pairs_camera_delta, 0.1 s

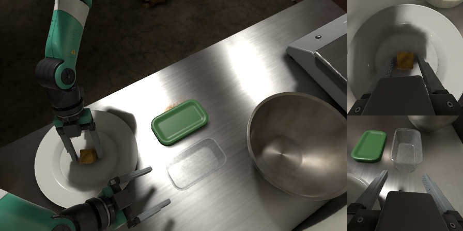R -44 177 601, 68 -14 72, 52 78 -34, 80. L -235 107 660, 6 80 60, -98 15 -10, 56. Base. Camera 680, 3 -41 -91

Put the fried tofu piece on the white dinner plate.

L: position x=+0 y=-12 z=-14 rotation rx=-1.1 ry=+0.3 rz=-0.2 | base forward=+0 left=+0 turn_left=+0.0
